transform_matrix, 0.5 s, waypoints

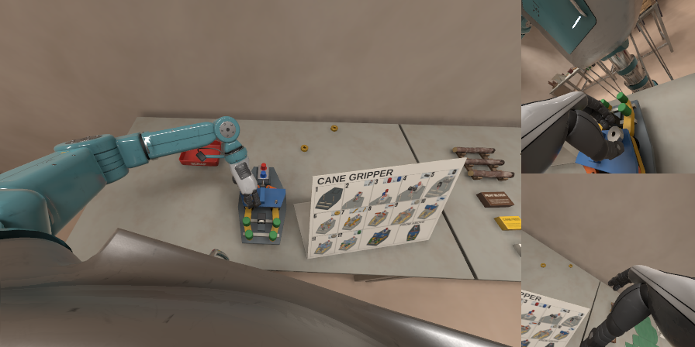R 426 -362 1298, 0 0 -100, 100 0 0, 96, tips 15 -12 123, 21 106 124, 4 106 125. L 351 126 879, -5 -6 -100, 67 74 -8, 35, tips 15 -22 125, 24 -72 125, 6 -71 125. Base. Head 15 57. Camera 111 18 1426, 52 14 -84, 26 -97 0
right matrix: -0.001 1.000 -0.002 0.426 1.000 0.001 -0.001 -0.362 -0.001 -0.002 -1.000 1.298; gripper: 0.096; thumb: 0.015 -0.012 0.123; index: 0.021 0.106 0.124; middle: 0.004 0.106 0.125
left matrix: -0.743 0.668 -0.048 0.351 0.670 0.740 -0.065 0.126 -0.008 -0.080 -0.997 0.879; gripper: 0.035; thumb: 0.015 -0.022 0.125; index: 0.024 -0.072 0.125; middle: 0.006 -0.071 0.125
base: 0.000 0.000 0.000
head: 0.264 1.001

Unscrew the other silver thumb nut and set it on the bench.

right matrix: -0.001 1.000 -0.002 0.426 1.000 0.001 0.000 -0.363 0.000 -0.002 -1.000 1.298
left matrix: 0.159 0.984 -0.075 0.351 0.987 -0.158 0.015 0.124 0.003 -0.076 -0.997 0.872; thumb: 0.015 -0.021 0.125
head: 0.262 1.000
